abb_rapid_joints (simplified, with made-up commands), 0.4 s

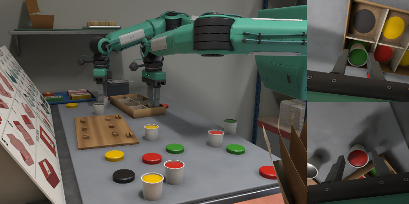R joints 100 29 -116 62 -73 76 -137, 753 -273 54, 0 -1 -100, -24 -97 1, 56. L joints 92 -1 -98 78 94 -82 96, 565 -133 56, 0 0 -100, 30 -95 0, 39. Torso joints 520. Base. Camera 770 993 332, -17 -96 -23, -98 18 0
T_ROB_R: MoveAbsJ [99.6,29.1,-115.7,62.2,-72.9,75.8,-136.9], v10, fine, tool0;
T_ROB_R: g_MoveTo 56.1;
T_ROB_L: MoveAbsJ [92.4,-0.8,-98.2,78.4,93.7,-82.3,96.3], v10, fine, tool0;
T_ROB_L: g_MoveTo 39.1;
Set_torso [520.3];
Set_base [0.0,0.0,0.0];

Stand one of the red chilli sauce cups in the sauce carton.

T_ROB_R: MoveAbsJ [99.5,29.1,-115.6,62.2,-72.8,76.0,-137.0], v10, fine, tool0;
T_ROB_R: g_MoveTo 35.6;
T_ROB_L: MoveAbsJ [92.5,-0.9,-98.3,78.4,93.9,-82.3,96.3], v10, fine, tool0;
T_ROB_L: g_MoveTo 35.4;
Set_torso [519.1];
